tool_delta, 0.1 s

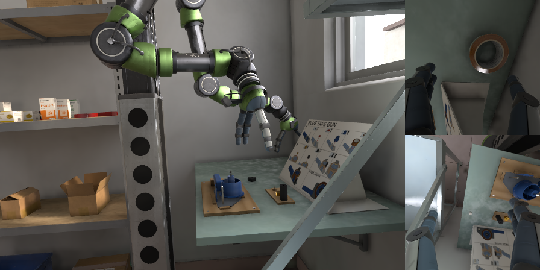R 134 96 696, 0 100 0, -31 0 95, 126, tips 0 -75 146, 12 74 147, -12 74 147. L 430 212 1274, 7 100 1, 100 -7 5, 126, tips 0 75 145, 12 -74 146, -12 -74 147. Base. Camera 338, -1 10 100, 100 6 0

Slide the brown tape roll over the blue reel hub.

R500500500 L522541535506500500500t500500500i500501500m500500499 B500500500
